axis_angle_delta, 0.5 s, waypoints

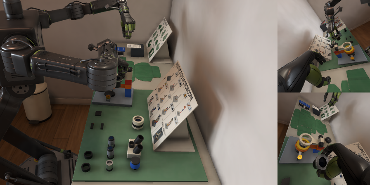R 436 -38 212, 0 -1 -100, 75 66 -1, 49, tips 15 14 124, 24 77 125, 6 79 125, -10 43 56, -22 42 50. L 569 290 314, 2 -18 -98, -9 98 -18, 51, tips 15 -14 124, 24 -80 125, 6 -80 125, -10 -41 66, -21 -39 59. Base. Camera 205 -1029 778, 28 79 -54, 95 -30 6

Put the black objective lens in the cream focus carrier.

right position: -2.3 12.0 3.1; rotation: -0.06 0.13 -0.99 4.1; gripper: 3.5; thumb: 0.1 2.2 -0.4; index: -0.1 -1.2 -0.2; middle: 0.0 -1.2 -0.3; ring: 0.0 0.0 0.0; little: 0.1 -0.1 0.0
left position: 0.1 0.1 -0.1; gripper: 5.1; thumb: 0.0 0.0 0.0; index: 0.0 0.0 0.0; middle: 0.0 0.0 0.0; ring: 0.0 0.0 0.0; little: 0.1 0.0 0.0
base: 0.0 0.0 -0.1
